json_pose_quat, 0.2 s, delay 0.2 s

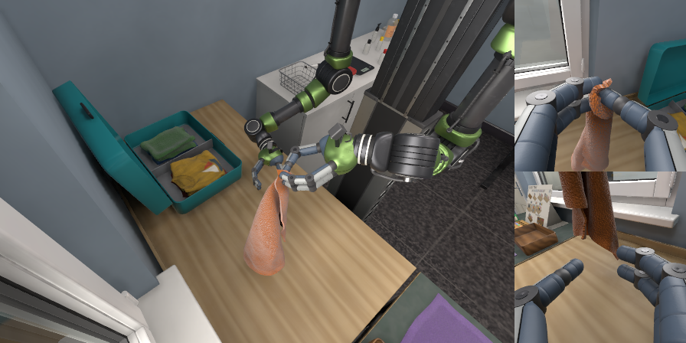R 430 -84 221, 70 69 -18, 71 -71 0, 36, tips 0 -27 145, 12 26 146, -12 26 147. L 540 83 522, 87 -35 -34, -37 -93 0, 0, tips 0 6 141, 12 -6 144, -12 -8 143. Base. Camera 805 310 942, -41 -49 -77, -79 61 3
{"right": {"position": [0.430, -0.084, 0.221], "rotation": [0.246, -0.710, -0.291, -0.592], "gripper": 0.036, "thumb": [0.000, -0.027, 0.145], "index": [0.012, 0.026, 0.146], "middle": [-0.012, 0.026, 0.147]}, "left": {"position": [0.540, 0.083, 0.522], "rotation": [0.110, 0.805, -0.155, 0.563], "gripper": 0.000, "thumb": [0.000, 0.006, 0.141], "index": [0.012, -0.006, 0.144], "middle": [-0.012, -0.008, 0.143]}, "base": [0.000, 0.000, 0.000]}

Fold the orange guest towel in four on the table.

{"right": {"position": [0.448, -0.043, 0.216], "rotation": [0.240, -0.706, -0.277, -0.607], "gripper": 0.028, "thumb": [0.000, -0.021, 0.144], "index": [0.012, 0.022, 0.145], "middle": [-0.012, 0.020, 0.146]}, "left": {"thumb": [0.000, -0.016, 0.127], "index": [0.012, 0.012, 0.134], "middle": [-0.012, 0.011, 0.135]}}
